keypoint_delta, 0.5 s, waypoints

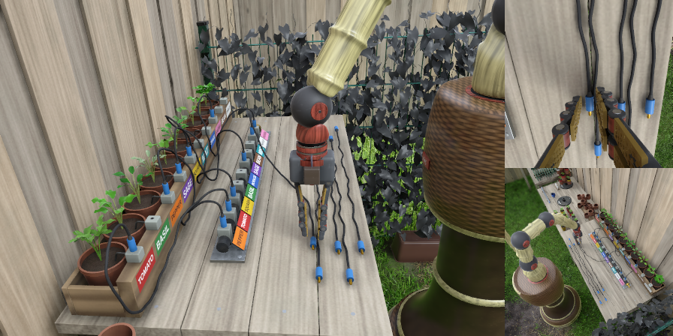R 96 539 747, -1 100 -7, 99 0 -14, 22. Base. Camera 579, -3 45 89, 100 7 0

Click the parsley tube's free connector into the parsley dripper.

R488511506498500505497500496 B500500500
